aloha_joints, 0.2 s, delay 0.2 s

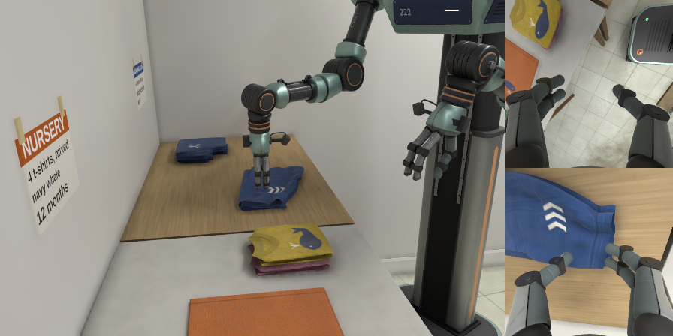R joints 23 -6 67 -12 -94 -58, 528 -209 81, -6 -11 -99, 49 86 -13, 48, tips 0 -33 145, 12 32 146, -12 32 147. L joints -11 6 128 14 -101 5, 397 223 193, 26 -14 -96, -97 1 -26, 71, tips 0 45 146, 12 -43 146, -12 -44 147. Torso joints 871. Base. Camera 1160 735 518, -51 -79 -33, -83 55 -4
[-0.186, 0.101, 2.233, 0.236, -1.769, 0.084, 0.56, 0.000, 0.045, 0.146, 0.012, -0.043, 0.146, -0.012, -0.044, 0.147, 0.410, -0.109, 1.171, -0.206, -1.648, -1.014, 0.38, 0.000, -0.033, 0.145, 0.012, 0.032, 0.146, -0.012, 0.032, 0.147, 0.871, 0.000, 0.000, 0.000]

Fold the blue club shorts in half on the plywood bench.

[-0.184, 0.102, 2.231, 0.237, -1.769, 0.085, 0.57, 0.000, 0.045, 0.146, 0.012, -0.044, 0.146, -0.012, -0.044, 0.147, 0.410, -0.109, 1.170, -0.205, -1.647, -1.014, 0.38, 0.000, -0.033, 0.145, 0.012, 0.032, 0.146, -0.012, 0.032, 0.147, 0.871, 0.000, 0.003, 0.019]
